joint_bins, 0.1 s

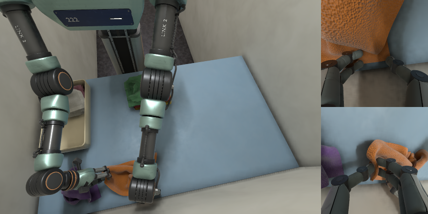R joints 36 -11 54 16 -89 -117, 589 -44 63, -2 41 -91, -54 76 36, 0, tips 0 -7 142, 12 10 145, -12 10 145. L joints 47 -10 30 -5 -70 -88, 650 121 19, 12 -5 -99, 11 99 -4, 43, tips 0 31 145, 12 -30 146, -12 -30 147. Torso joints 756. Base. Camera 581 188 760, -40 1 -92, 3 100 0

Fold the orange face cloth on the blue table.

128 128 128 128 128 128 0 128 128 128 128 128 128 128 128 128 128 128 128 128 128 128 90 128 128 128 128 128 128 128 128 128 128 128 128 128
